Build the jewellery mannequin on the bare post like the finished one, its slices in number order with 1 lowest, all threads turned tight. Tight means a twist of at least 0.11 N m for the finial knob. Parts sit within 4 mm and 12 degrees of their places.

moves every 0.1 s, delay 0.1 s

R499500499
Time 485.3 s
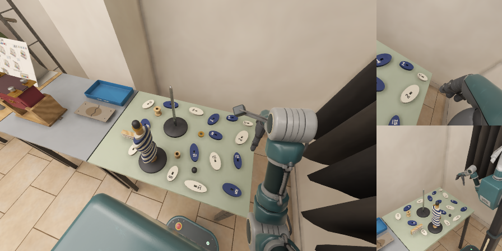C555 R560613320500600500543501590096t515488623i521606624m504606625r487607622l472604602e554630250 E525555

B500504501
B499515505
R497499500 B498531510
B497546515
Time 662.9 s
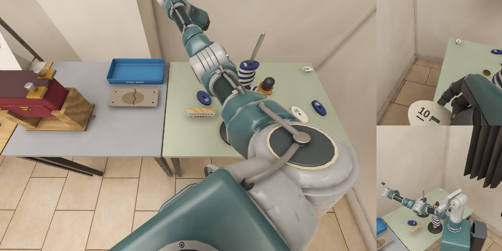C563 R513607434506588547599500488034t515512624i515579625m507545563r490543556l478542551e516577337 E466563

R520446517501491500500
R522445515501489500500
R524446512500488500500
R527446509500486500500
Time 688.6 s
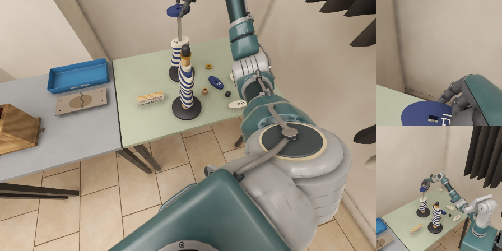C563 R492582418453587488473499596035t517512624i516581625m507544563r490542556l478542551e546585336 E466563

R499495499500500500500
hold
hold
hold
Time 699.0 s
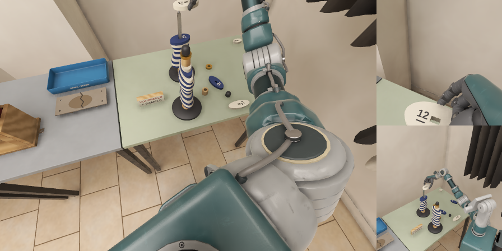C563 R497574415456588481461501592032t515515624i515579626m507545562r489542556l478542551e553578336 E466563

R485509503501495500500
R495508500
R499502499
hold
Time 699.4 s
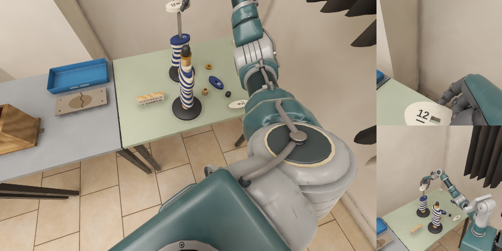C563 R492577417458588478454500589032t515515624i515579626m507545562r489542556l478542551e546576339 E466563

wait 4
R500499497
hold
hold
hold
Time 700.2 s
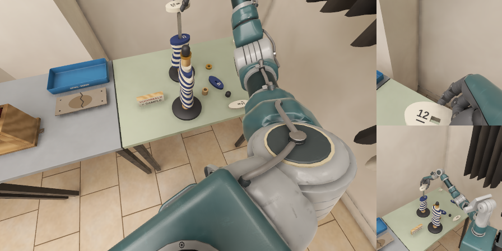C563 R491577417458588479455500589032t515515624i515579626m507545562r489542556l478542551e546576338 E466563

R500500498
R501502498
R501504498
R501505498
R500505498
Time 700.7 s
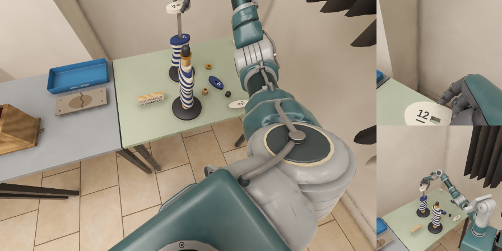C563 R492578417458588479455500589032t515515624i515579626m507545562r489542556l478542551e546577338 E466563

R500505498
R499505498
R499505498
R499505498
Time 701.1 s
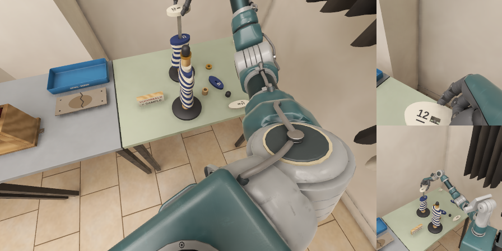C563 R492581417458588479455500589032t515515624i515579626m507545562r489542556l478542551e547578338 E466563

R500504498
R500504498
R500504498
R500504498
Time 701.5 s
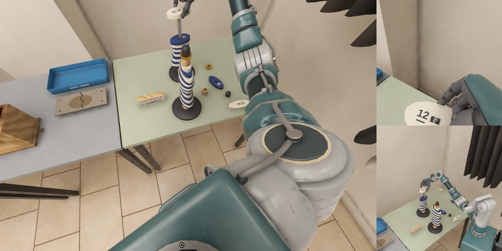C563 R492583417458588479455500589032t515515624i515579626m507545562r489542556l478542551e547580337 E466563

hold
hold
hold
R500509498
R500521498
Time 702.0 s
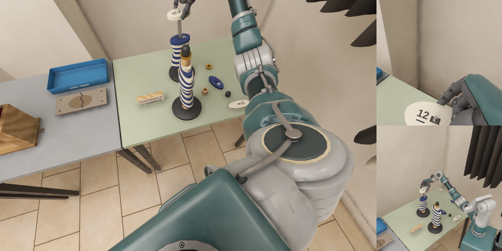C563 R492584417458588479455500589032t515515624i515579626m507545562r489542556l478542551e547580337 E466563

R500534498500500501500
R500539498
R500539498
R499533498500500500500
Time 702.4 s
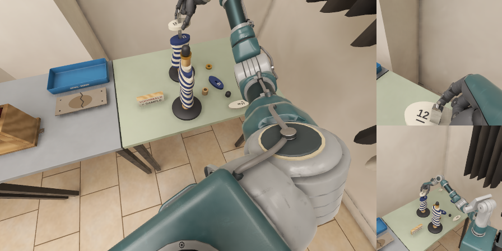C563 R492596417457588479454500589032t515515624i515579626m507545562r489542556l478542551e549586334 E466563

R499523498
R500515498t501516498i501484497
R500507499t500505500i500494500
R500503499t500499500i500501500
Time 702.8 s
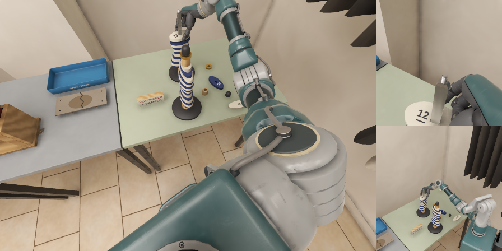C563 R492607417457588478454500589032t515514624i515579625m507545562r489542556l478542551e549591332 E466563

Rt500499500
Rt500499500i501502500
Rt500498500i500502500
Rt500496500i500504500
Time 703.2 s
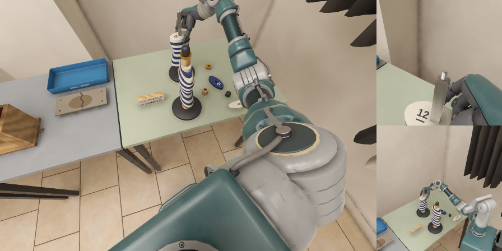C563 R492608417457588478454500589036t515512624i515581626m507545562r489542556l478542551e549591332 E466563

hold
R501497498m500499505r500500503l501498503
R509489499500503500500m500498507r500499504l500499503
R519482499500507500500m500499509r500498507l501498505
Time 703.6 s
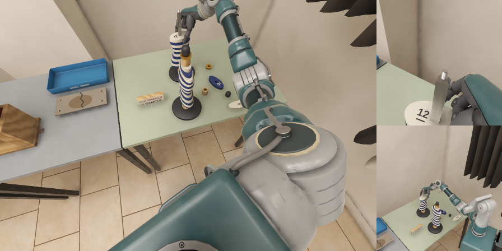C563 R492608417457588478455500589041t515509624i515585626m507544565r490542558l478541552e550591332 E466563

R530483497500514500500r500500504l500499503
R536491492500520500500m500500505r500500504
R540503488500525500500r500500502l500500502
R540514484500527500500r500500502
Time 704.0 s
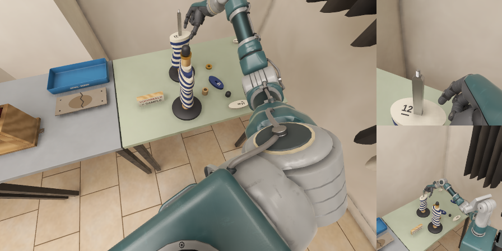C563 R502602416454588486471500596041t515508624i515585626m507543572r490541563l478540556e558593328 E466563

R537527482499528500500r500500502
R534536480499529500500l501500502
R530542480500529500500r500499501
R527544479500529500500r500499501
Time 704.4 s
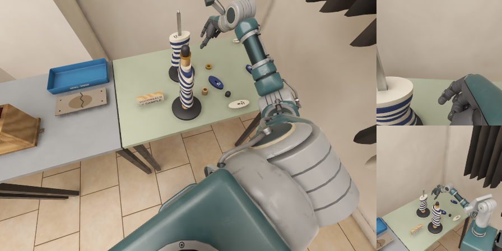C563 R518612411452588505510500599041t515508624i515585626m507543574r490541565l478540558e571602314 E466563

R524545479499528500500l500499501
R523545479499528500500
R522544479500528500500
R521542479500527500500
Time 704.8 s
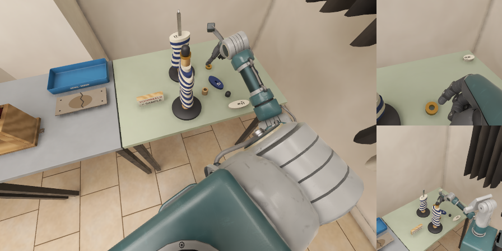C563 R529630404458588523548500588041t515508624i515585626m507543574r490540566l478539560e572614299 E466563

R517540482499523499500
R513538486499518499500
R507532492499511500500
R503523495500505500500
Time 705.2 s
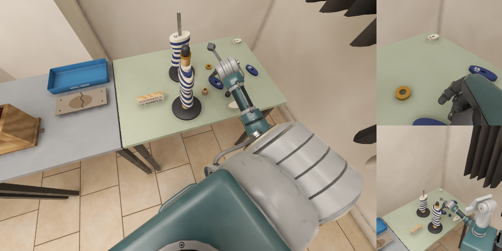C563 R537646398468588536574500567041t515508624i515585626m507543574r490540566l478539560e565623288 E466563

R501512498
R500504498
hold
hold
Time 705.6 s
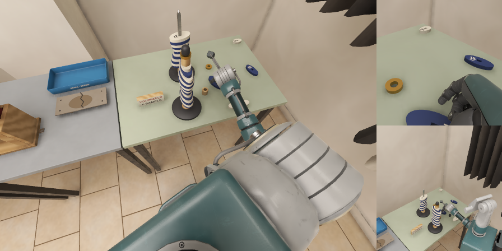C563 R538652397469588537577500564041t515508624i515585626m507543574r490540566l478539560e563625286 E466563

R501508499500501500500
R502516499t500502500i500498500
R501518498t500505500i500496500e500501498
R500513498i500496500
R500507499t500504500i500495500
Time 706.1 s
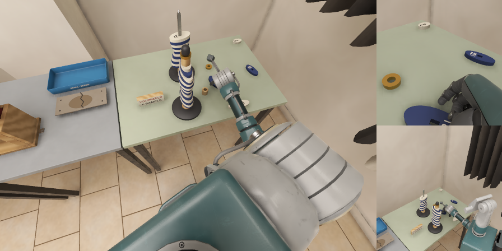C563 R539658397470588537577500563037t515511624i515582626m507543574r490540566l478539560e563626285 E466563

R499503499t500504500i500495500
Ri500495500
R500500499t500504500i500495500
Rt500504500i500499500
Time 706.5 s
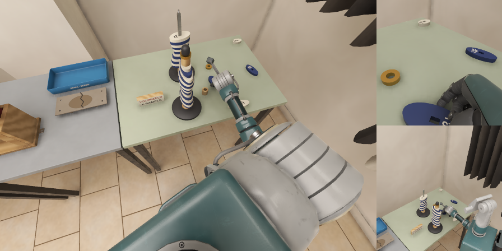C563 R539659397470588537577500563031t515515624i515577626m507543574r490540566l478539560e563626284 E466563

Rt500506499i500493499r500500499l501500499
Rt501514498i501486497m500500497r500500497l501501497
Rt501520496i502479495
Rm500500497r500500497l501500497
Rt501521496i502479496m500500497r500500497l501500498
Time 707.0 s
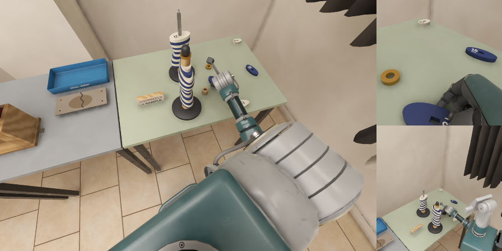C563 R539660397470588537577500563028t515516624i515575625m507543571r490540564l479540557e563626285 E466563

R499492499m500500497l501500498
R499481499500499500500m500500497r500500497l500500498
R496466500500496500500m500500497l500500498
R491454501500491500500m500500497r500501497l500500498
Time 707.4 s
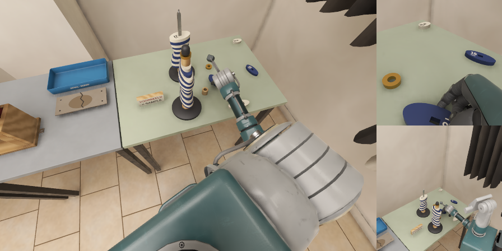C563 R538653397469588536576500565027t515516624i514575625m507543567r490540560l479539554e564625286 E466563

R486447503500486500500e518484519
R481446505500481500500i504480495m500500497r500501498l500501498e520480523
R478447506500478500500e518478526
R476448507500477500500t501521496m500501498r500501498e514476529
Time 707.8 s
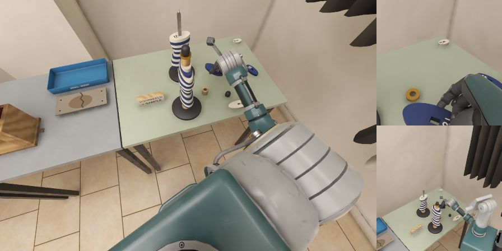C563 R532635398462588529561500579027t515516624i515574625m507543564r490541558l478540552e569620292 E466563

R475448508500477500500e512474531
R475448508501476501500m500502499r500501499l500501499
R476449508500476501500
R476448507500477501500r499502499
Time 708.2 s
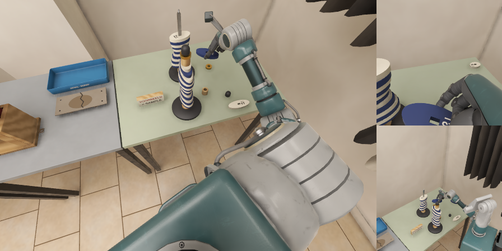C563 R522614401455588515532500595028t514516624i516574625m507545563r490542556l478541551e574610304 E466563

R475447508501477500500
R475448507501477500500
R474449509500477500500
R472450511500477501500
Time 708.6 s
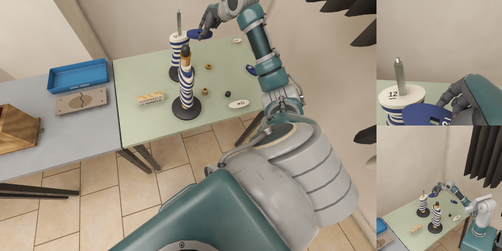C563 R510591405453588498496500600029t514516624i516574625m507545562r489543556l478541551e570594322 E466563

R469455515500477501500
R467461520501478501500
R467471522501480500500
R471482520501483500500
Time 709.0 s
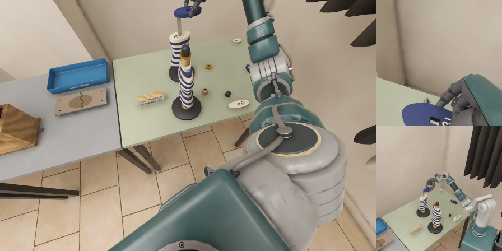C563 R498576412455588483466501594029t514516624i516574625m507545562r489543556l478541551e555580335 E466563

R478496515501488500500t503521496i501480495
R487506509501493500500
R494509504501497500500
R498505500
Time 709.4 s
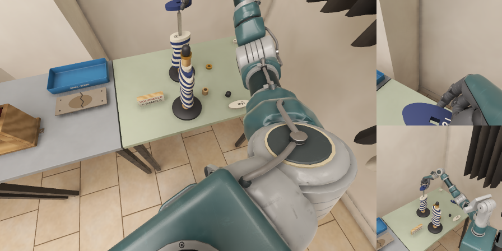C563 R492576417458588478454501589029t515516624i515574625m507545562r489543556l478541551e548575339 E466563

hold
R500499498
hold
R500500499500499500500
R501502499500498500500
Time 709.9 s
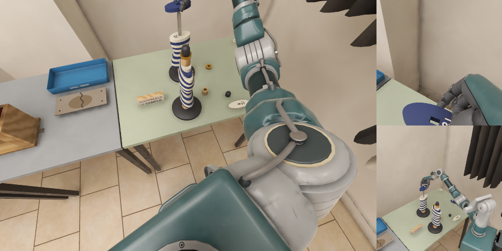C563 R491577417458588478454500589029t516516624i514574625m507545562r489543556l478541551e547576339 E466563

R501504499500498500500
R500504499
R500504498
R500505498
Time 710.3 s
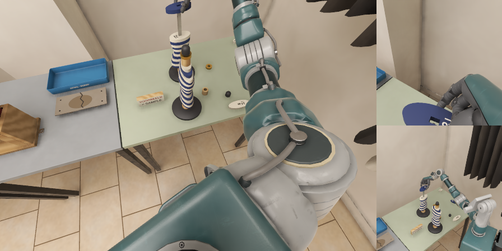C563 R492579417458588477452500588029t516516624i514574625m507545562r489543556l478541551e547576339 E466563

R500505498t500521496
R500505498
R499505498
R500506498
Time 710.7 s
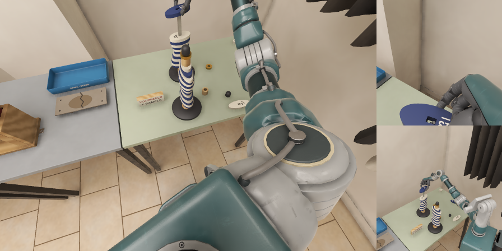C563 R492581417458588477452500588028t516516624i514574625m507545562r489543556l478541551e547577338 E466563

R500508498
R500510499
R500499499500500500500
R498495498500500500500
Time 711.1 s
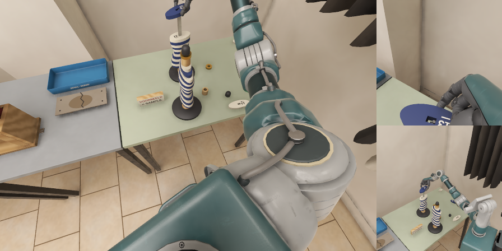C563 R492582418458588477452500588028t515516624i515574625m507545562r489543556l478541551e547577339 E466563

hold
hold
R500499498
hold
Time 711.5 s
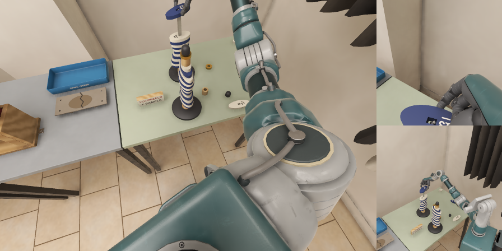C563 R492581417458588477452500588029t514516624i514574625m507545562r489543556l478541551e547577338 E466563

hold
R500499498
hold
R500501498
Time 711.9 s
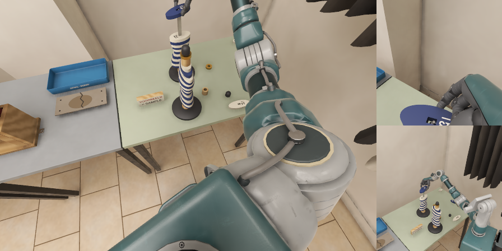C563 R492581417458588477452500588029t514516624i514574625m507545562r489543556l478541551e547577338 E466563

R500503498
R500504498
R499505498
R499505498
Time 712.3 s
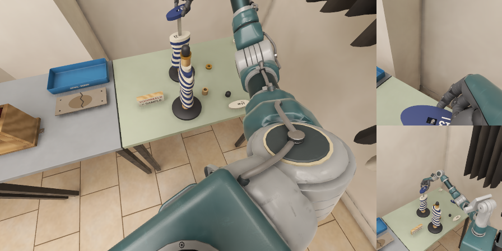C563 R492582418458588477452500588029t514516624i514574625m507545562r489543556l478541551e547578338 E466563

R499505498
hold
hold
hold
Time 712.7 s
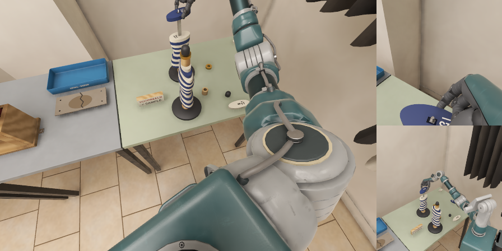C563 R492584418458588477452500588029t514516624i514574625m507545562r489543556l478541551e547578338 E466563

R500508498
R501518498
R501527498499500500500
R500530498
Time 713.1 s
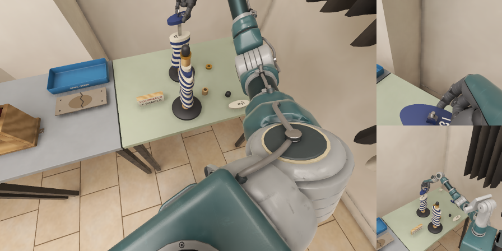C563 R493590418458588477452500588029t514516624i514574625m507545562r489543556l478541551e548581336 E466563

R500531498
R500530498
R500523498
R500515498t501517497i502486497
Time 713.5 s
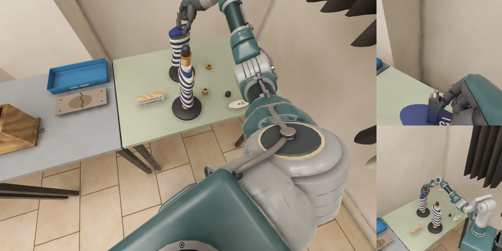C563 R493601418458588476452501588029t514516624i514574625m507545562r489543556l478541551e549586334 E466563

R499507498t501506499i501495499
R499503498t500499500i500501500
R499502498500500499500t500498500i500501500
Rt500498500i500501500
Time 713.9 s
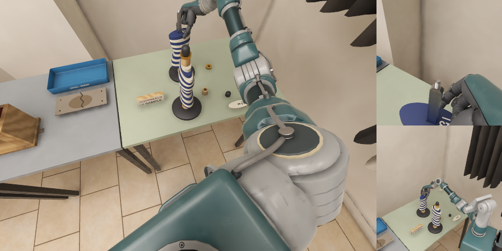C563 R493604418458588477452500588031t514515624i515576625m507545562r489543556l478541551e549587334 E466563

R500500498t500498500i500502500
R500499498t500496500i500505500m500499502r500499501l500499501
Rt500497500m500499505r500499502
R501497499t500499500m500499506r500498506l501498505
